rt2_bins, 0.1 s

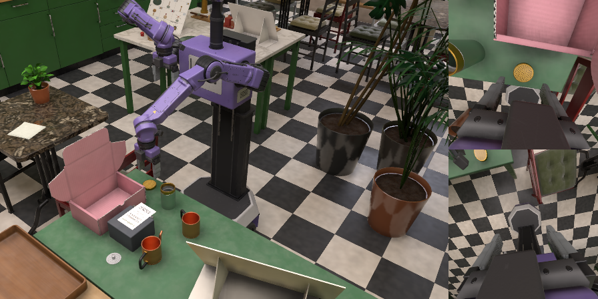R 358 -31 336, 0 0 -100, 0 -100 0, 94. L 622 113 82, 0 0 -100, 0 -100 0, 76. Base. Camera 1487 1090 1089, -67 -47 -57, -60 80 4

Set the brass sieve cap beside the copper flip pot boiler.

0 128 128 128 128 128 128 0 129 127 120 128 128 128 49 128 128 128
